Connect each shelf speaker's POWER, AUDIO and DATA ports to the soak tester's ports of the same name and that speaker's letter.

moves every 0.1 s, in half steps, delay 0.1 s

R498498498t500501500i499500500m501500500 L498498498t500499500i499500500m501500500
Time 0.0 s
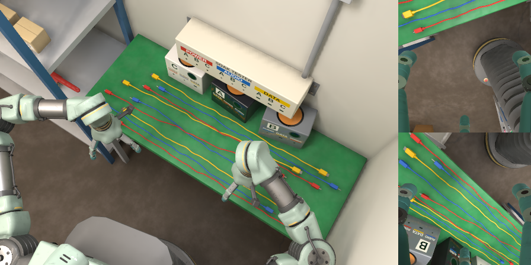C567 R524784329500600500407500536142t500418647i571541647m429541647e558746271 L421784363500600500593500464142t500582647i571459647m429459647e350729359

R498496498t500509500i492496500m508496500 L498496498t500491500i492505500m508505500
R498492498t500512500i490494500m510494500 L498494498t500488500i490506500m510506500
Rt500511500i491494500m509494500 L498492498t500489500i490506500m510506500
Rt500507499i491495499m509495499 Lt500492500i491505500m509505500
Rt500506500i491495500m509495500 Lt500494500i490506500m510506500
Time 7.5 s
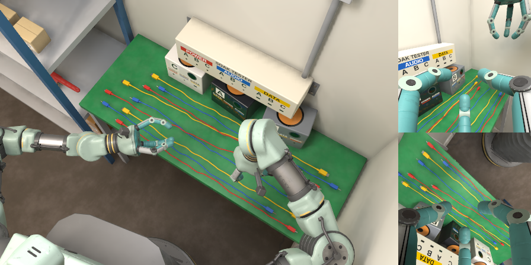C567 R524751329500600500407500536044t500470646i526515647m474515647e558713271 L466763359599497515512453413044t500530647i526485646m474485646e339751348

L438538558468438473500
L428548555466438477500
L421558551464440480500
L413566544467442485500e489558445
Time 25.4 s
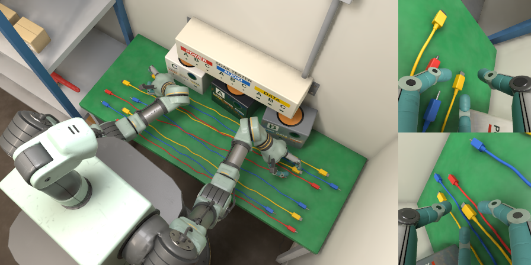C567 R569829354566567466440574531044t500470646i526515647m474515647e498779311 L442830448454557568468418547044t500530647i526485646m474485646e414786365

hold
hold
L501504508t500496500i497501501m503501501
L504514518500498500500t500495500i497502501m503502501
L506522525500496500500t500495500i496502500m504502500
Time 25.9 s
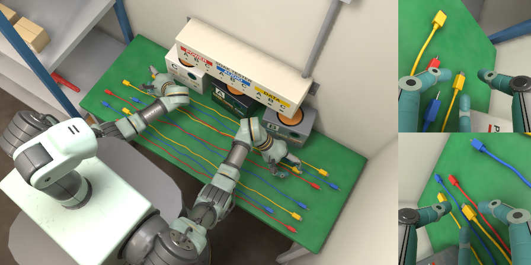C567 R570829353566567466440574531044t500470646i526515647m474515647e498779311 L442830449454557568468418547043t500529647i526485646m474485646e414786366

L504524524498496500500t500499500i499501500m501501500
L498522518t500496499i494503498m506503498
L495516514500498500500t500498500i497502500m503502500
R498496498 L493514507t500496499i496502499m504503499
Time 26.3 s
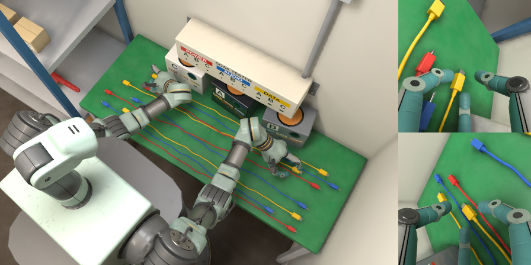C567 R570829353566567466440574531044t500470646i526515647m474515647e498779311 L443834453452558566467418547034t500525646i522488646m478487646e418783370

L496510502t500493498i492505497m508505497
Lt500500501i501499500m499500500
Lt500503501m497498501
Lt500504501i505496502m495496502
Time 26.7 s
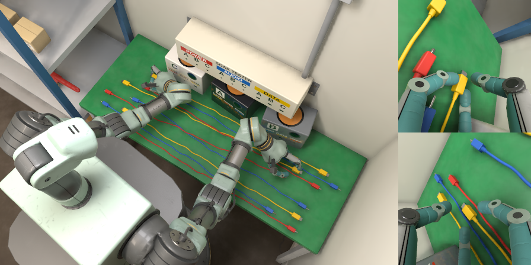C567 R570829353566567466440574531044t500470646i526515647m474515647e498779311 L442837454452557566467418546021t500519645i516492645m484492645e418782372

Li505496502m496496502
L498500498i505496503m496495503
Li505496503m495495503
Li506495503
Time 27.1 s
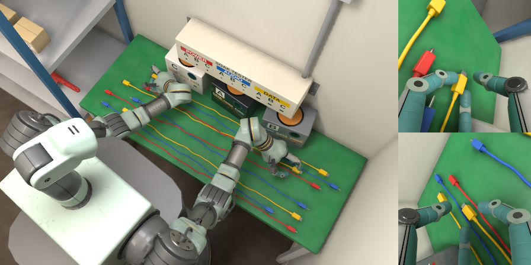C567 R570829353566567466440574531044t500470646i526515647m474515647e498779311 L443836454452557567467418546027t500523646i518490646m482491646e418782372

L498504498t500495500i498500501m502500501
L498506498i497501501m503501501
L498508498t500495500i496501500m504501500
Lt500495500i495501500m505501500
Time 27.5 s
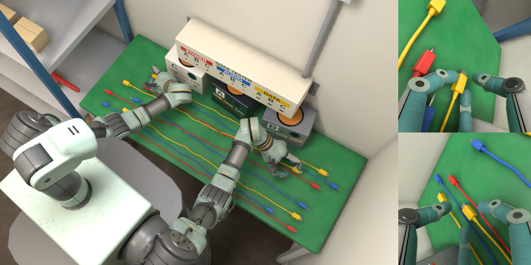C567 R570829353566567466440574531044t500470646i526515647m474515647e498779311 L443836454452557567467418546022t500519646i518493647m483493647e419782372

Lt500495500i494500500m505500500
Lt500495500i499497500m501497500
Lt500495500
Lt500495500
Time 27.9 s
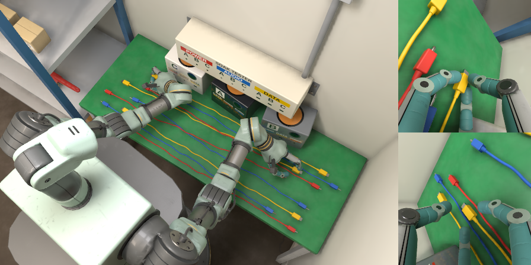C567 R570829353566567466440574531044t500470646i526515647m474515647e498779311 L443837454452557567467418546015t500513646i516495647m485495647e419782372

L496502498t500495500
Lt500495500
L496504498t500499499i498497500m501498500
Lt500497498i494500498m506500498
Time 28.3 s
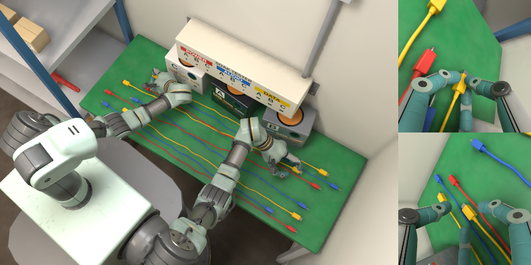C567 R570829353566567466440574531044t500470646i526515647m474515647e498779311 L443837454452557567467418546012t500508647i516494646m485494646e419782372

L496500498t500494496i490503496m510503496
L496492498t500493496i490502496
L496482498
L498470498
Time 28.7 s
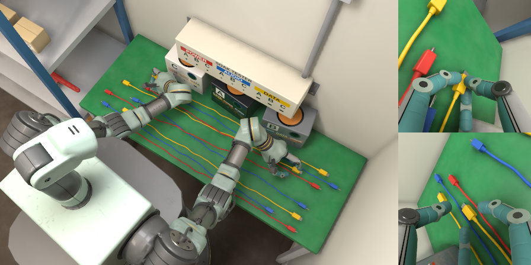C567 R570829354566567466440574531044t500470646i526515647m474515647e498779311 L443837454452557566467418547009t500507645i515495646m486494645e419782372

L498462498t500496498i491503496m509503496
L498460498t500497499i490503496
L498464498
L498476498e495498508
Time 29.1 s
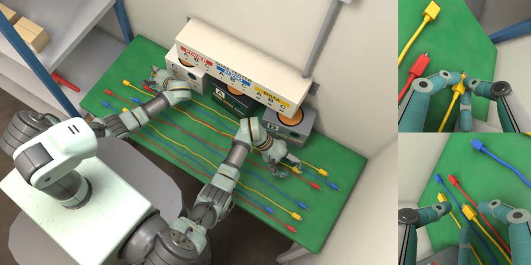C567 R570829353566567466440574531044t500470646i526515647m474515647e498779311 L442831454452557566467418547008t500506645i515494646m486494645e417783371

Le497496508
L498494498500500500500i490503495
hold
hold
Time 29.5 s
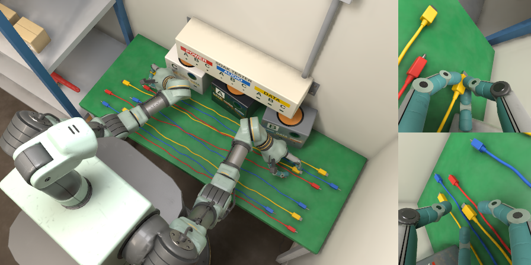C567 R570829354566567466440574531044t500470646i526515647m474515647e498779311 L442830454452558566467418547008t500506645i514494646m486494645e416783371

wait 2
Lm510503495
L502496498
Lt500498499
Lm509503496
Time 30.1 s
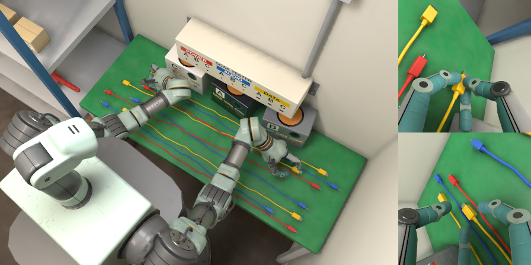C567 R570829354566567466440574531044t500470646i526515647m474515647e498779311 L443830454452558566467418547008t500506645i515494646m487494645e416783371

Li489503495
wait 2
L499492488500506500500t500497498i488504494m511504495
L498488478500514500500t500495497i486505492m513505493
L500482462502524500500i485505492
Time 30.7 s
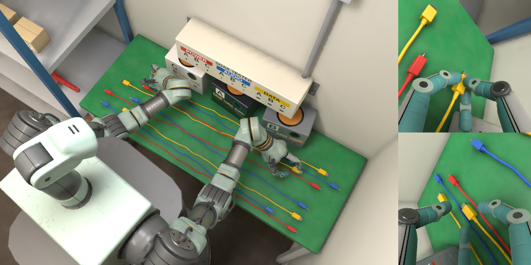C567 R570829354566567466440574531044t500470646i526515647m474515647e498779311 L443829453454558568468418548008t500505645i514495646m487494645e415784370

L501476452504532498500
L506472442504540498500
L512468441504544498500
L518470439504548500500
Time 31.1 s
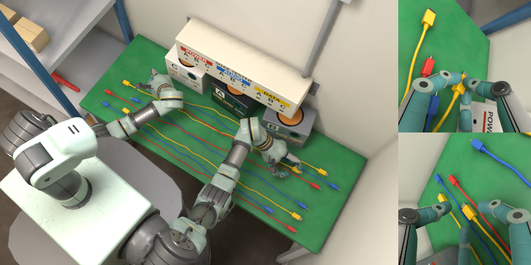C567 R569829353566567466440574531044t500470646i526515647m474515647e498779311 L444826446467557576476418551007t500505645i514495645m487494645e405789364

L521470444504548500500t500496498
L525472446504548500500
L531474451504548498500
L534474455504548498500
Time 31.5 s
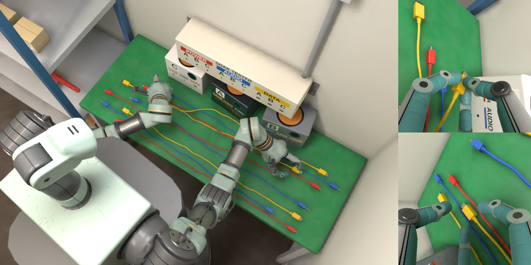C567 R570829354566567466440574531044t500470646i526515647m474515647e498779311 L449820436492555583493416554007t500505645i514495645m487494645e388791361

L536476459504548500500
L538476463504550500500
L541478466504550500500i485504492m513505493
L543480468504550498500
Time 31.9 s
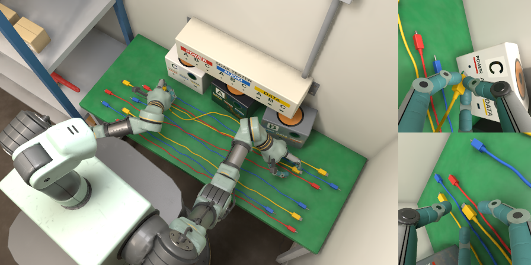C567 R569829353566567466440574531044t500470646i526515647m474515647e498779311 L455817430513553584506415553007t500505645i514495645m487494645e381790363

L545484468504548498500
L545490468504548498500
L543498470504548498500i484504492
L543516472504550498500
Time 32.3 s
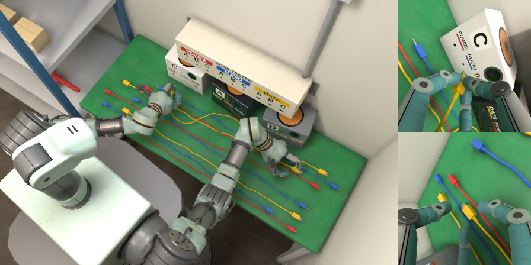C567 R569829354566567466440574531044t500470646i526515647m474515647e498779311 L464815425536551578520414547007t500505645i514495645m487494645e373785371

L544534478504548500500
L546552498502540500500
L548558519502530500500t500497498
L543548532500520500500
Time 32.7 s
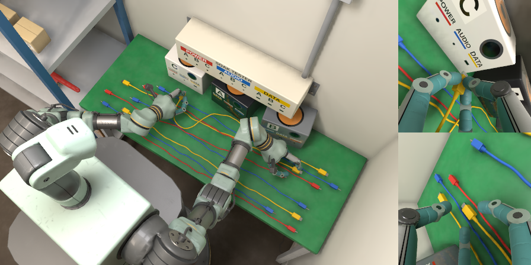C567 R569829354566567466440574531044t500470646i526515647m474515647e498779311 L473823423557549566531413538007t500505645i514495645m487494645e371780381

L533530533
L520512522
hold
hold
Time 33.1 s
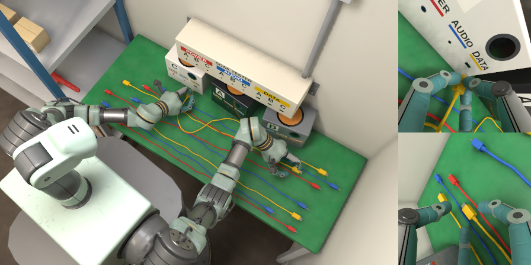C567 R570829354566567466440574531044t500470646i526515647m474515647e498779311 L478827428560550563533413537007t500506645i514495645m487495645e375779384

Lt500497499
hold
hold
L505500511502502498500i484504491
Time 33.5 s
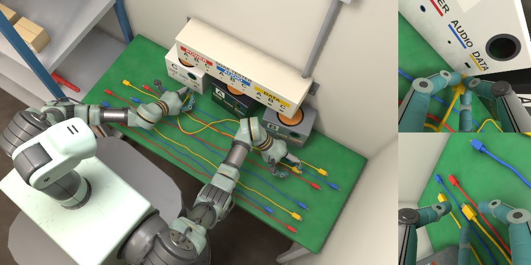C567 R569829354566567466440574531044t500470646i526515647m474515647e498779311 L478827428560550563533413537008t500506645i514495645m487495645e375779384

L510500519504504496500
L512500523
L510498517
L507498511
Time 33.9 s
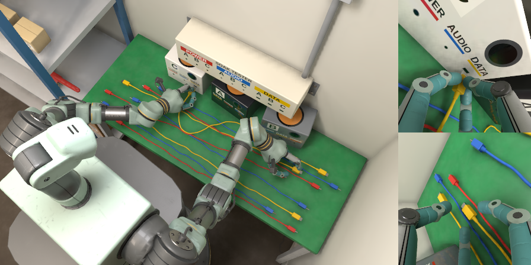C567 R569829354566567466440574531044t500470646i526515647m474515647e498779311 L479827431561548563533412535007t500506645i514495645m487495645e377778385

L507496507
L504496504
Li484504492
hold
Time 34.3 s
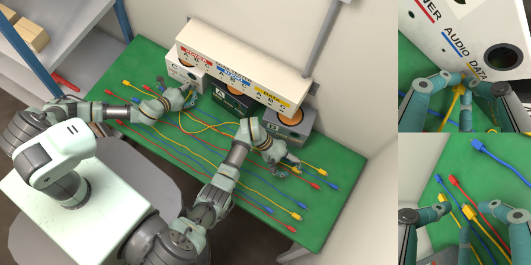C567 R569829353566567466440574531044t500470646i526515647m474515647e498779311 L480827432561548563533412535007t500506645i514494645m487495645e377778386

Lm514504493
hold
hold
L502496504t500493497i479507488m519507490
L503498506t500492496i478508487m520508489
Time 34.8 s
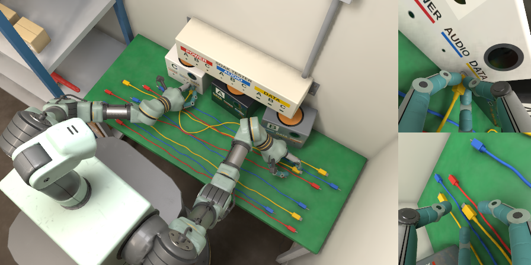C567 R569829354566567466440574531044t500470646i526515647m474515647e498779311 L480827432561548563533412535007t500506645i514494645m487495645e377778386

L505498509500502498500i478508486m520508488
L505496509i478509486
L505496509500502498500
hold
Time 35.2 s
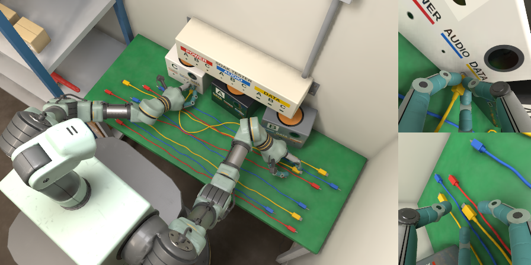C567 R569829353566567466440574531044t500470646i526515647m474515647e498779311 L480827433562547562532412535006t500504645i514494645m487495645e378777387

L505496509
L507496509
hold
L507496509
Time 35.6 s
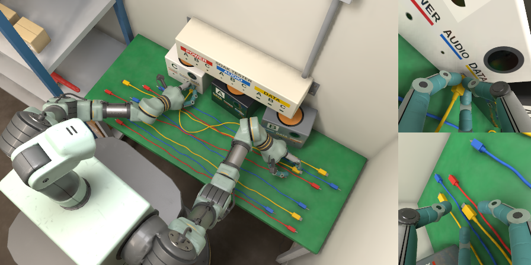C567 R569829353566567466440574531044t500470646i526515647m474515647e498779311 L480827433563547562532412535006t500504644i514494645m487495644e378777387

L507494507t500495497
L507494507
L507494507
L507494507502500498500
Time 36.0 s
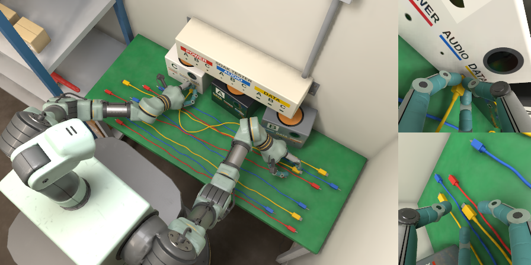C567 R569829353566567466440574531044t500470646i526515647m474515647e498779311 L480827434562548562532412535006t500504644i514494645m487495644e378777387

hold
hold
hold
Lt500495498m521507488
